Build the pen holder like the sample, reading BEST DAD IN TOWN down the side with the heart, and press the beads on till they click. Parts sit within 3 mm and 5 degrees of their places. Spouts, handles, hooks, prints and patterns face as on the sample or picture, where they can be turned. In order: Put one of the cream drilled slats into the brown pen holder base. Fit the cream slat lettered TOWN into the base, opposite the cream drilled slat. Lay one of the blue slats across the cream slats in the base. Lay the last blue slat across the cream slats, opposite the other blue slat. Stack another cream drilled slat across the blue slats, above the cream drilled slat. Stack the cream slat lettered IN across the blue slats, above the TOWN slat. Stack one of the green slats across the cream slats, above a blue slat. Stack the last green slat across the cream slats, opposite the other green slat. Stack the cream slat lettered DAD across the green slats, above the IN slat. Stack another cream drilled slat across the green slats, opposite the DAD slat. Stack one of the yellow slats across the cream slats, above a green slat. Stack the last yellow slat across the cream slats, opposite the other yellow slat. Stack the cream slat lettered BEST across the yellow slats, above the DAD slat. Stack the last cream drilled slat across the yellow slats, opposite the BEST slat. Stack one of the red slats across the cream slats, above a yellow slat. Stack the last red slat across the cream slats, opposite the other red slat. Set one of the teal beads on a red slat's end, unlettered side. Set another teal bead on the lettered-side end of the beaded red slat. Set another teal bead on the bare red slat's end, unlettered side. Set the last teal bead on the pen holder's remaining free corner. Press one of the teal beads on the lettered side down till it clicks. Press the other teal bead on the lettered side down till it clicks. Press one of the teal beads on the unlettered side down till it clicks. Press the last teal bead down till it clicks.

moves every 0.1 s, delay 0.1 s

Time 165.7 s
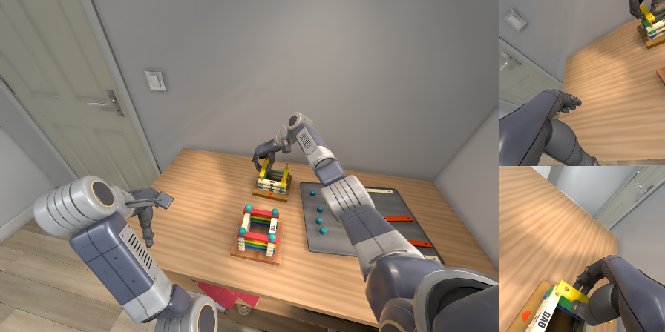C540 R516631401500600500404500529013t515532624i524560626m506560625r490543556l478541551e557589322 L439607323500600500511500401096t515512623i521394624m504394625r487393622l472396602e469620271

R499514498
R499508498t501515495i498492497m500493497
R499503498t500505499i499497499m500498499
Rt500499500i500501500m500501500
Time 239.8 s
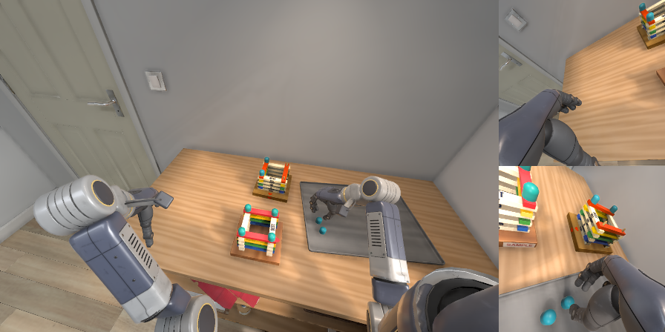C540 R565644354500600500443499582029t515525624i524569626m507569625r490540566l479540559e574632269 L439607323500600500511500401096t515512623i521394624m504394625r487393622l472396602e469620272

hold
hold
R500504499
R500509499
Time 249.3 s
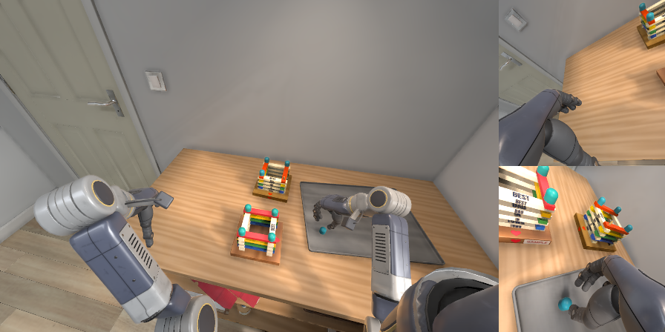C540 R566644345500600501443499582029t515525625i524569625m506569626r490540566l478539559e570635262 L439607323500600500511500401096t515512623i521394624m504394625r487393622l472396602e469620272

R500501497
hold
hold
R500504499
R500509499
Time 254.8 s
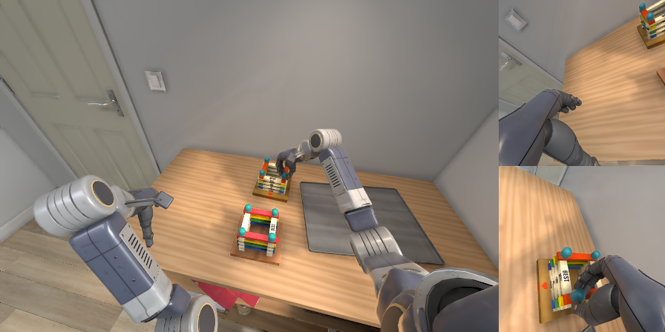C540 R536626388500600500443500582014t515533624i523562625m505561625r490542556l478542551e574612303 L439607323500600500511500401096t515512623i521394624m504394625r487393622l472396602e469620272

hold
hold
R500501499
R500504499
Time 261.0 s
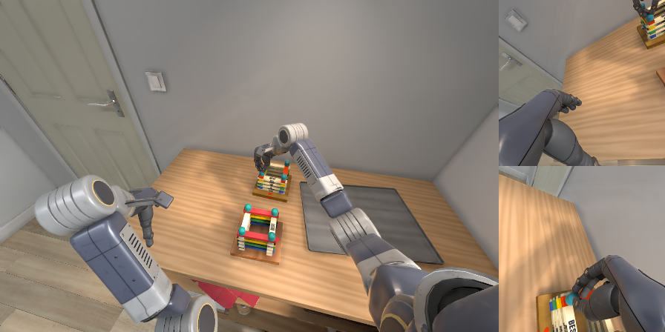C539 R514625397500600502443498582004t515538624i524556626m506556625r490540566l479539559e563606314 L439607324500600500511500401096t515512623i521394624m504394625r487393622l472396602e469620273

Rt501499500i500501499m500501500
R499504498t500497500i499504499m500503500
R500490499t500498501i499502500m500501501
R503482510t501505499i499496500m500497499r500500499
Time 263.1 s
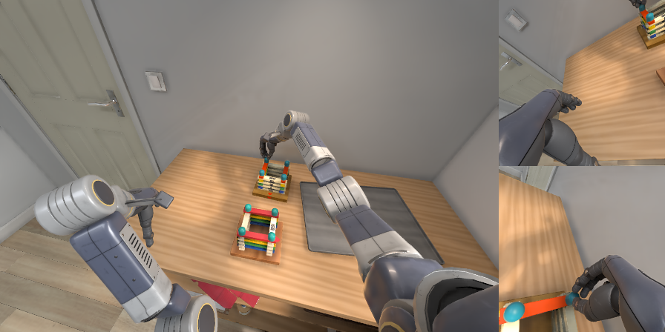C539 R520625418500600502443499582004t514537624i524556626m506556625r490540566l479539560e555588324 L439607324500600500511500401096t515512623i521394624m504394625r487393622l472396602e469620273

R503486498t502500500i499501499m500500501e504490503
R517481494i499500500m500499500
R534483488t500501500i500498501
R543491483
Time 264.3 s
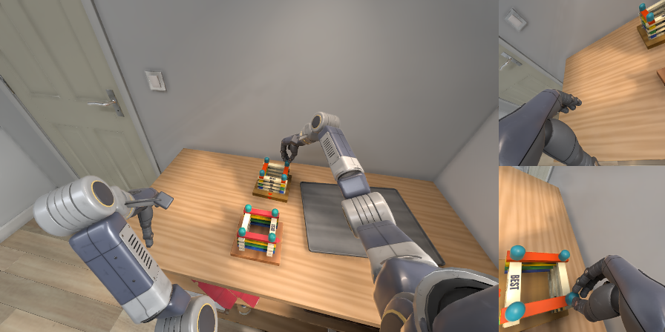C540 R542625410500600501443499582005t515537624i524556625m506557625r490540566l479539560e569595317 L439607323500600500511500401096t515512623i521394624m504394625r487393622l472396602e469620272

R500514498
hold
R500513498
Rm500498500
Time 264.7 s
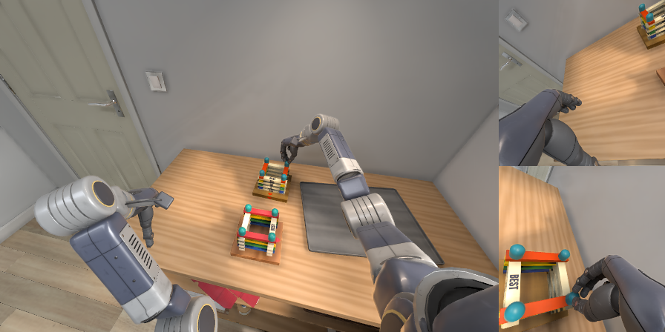C539 R542625411500600502443498582005t515537624i524556625m506557625r490540566l479539560e569596318 L439607324500600500511500401096t515512623i521394624m504394625r487393622l472396602e469620272

hold
R500511498t500496500i500504500m500503500
R500498498i500505500
R500481497t499495501i500506500m500504500
R499463490t500486501i500511500m500511500
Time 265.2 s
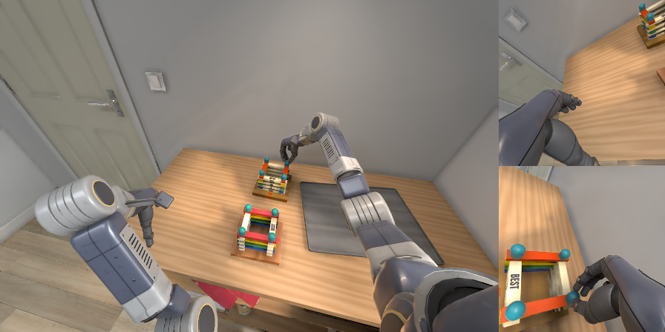C540 R542623410500600500443500582012t515534624i524561625m506560625r490540566l479539560e569594317 L439607323500600500511500401096t515512623i521394624m504394625r487393622l472396602e469620271

R500453478t500482500i500516500m500517500e514492499
R501456466t500486499
R501463462
R500474469t500498500
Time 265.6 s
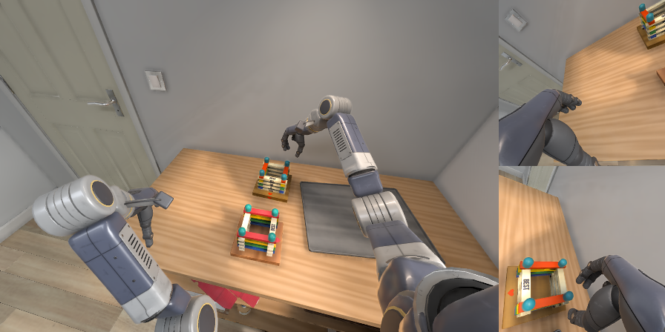C540 R542604398500600501443499582044t515517624i524576625m506576625r490540566l479539560e576594315 L439607323500600500511500401096t515512623i521394624m504394625r487393622l472396602e469620272

R500484480
R499492490
R499496496
hold
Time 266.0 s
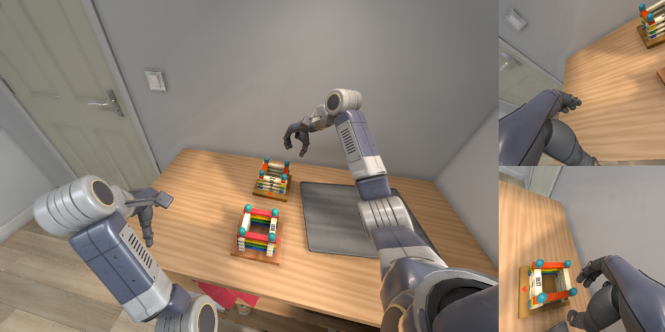C540 R543600393500600500443500582045t515517624i524577625m506577625r490540566l479539560e577594314 L439607323500600500511500401096t515512623i521394624m504394625r487393622l472396602e469620272

hold
hold
hold
hold
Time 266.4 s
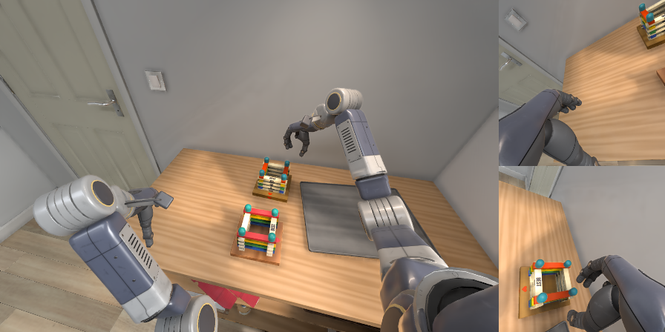C540 R542600393500600500443500582045t515517625i524577625m506577625r490540566l479539560e577594314 L439607323500600500511500401096t515512623i521394624m504394625r487393622l472396602e469620272

hold
hold
hold
hold
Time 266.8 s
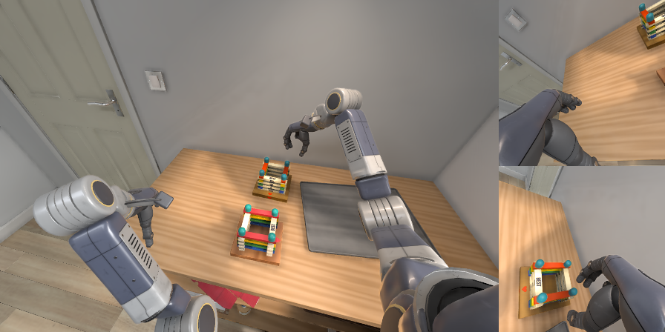C540 R542600393500600500443500582045t515517625i524577625m506577625r490540566l479539560e577594314 L439607323500600500511500401096t515512623i521394624m504394625r487393622l472396602e469620272

done
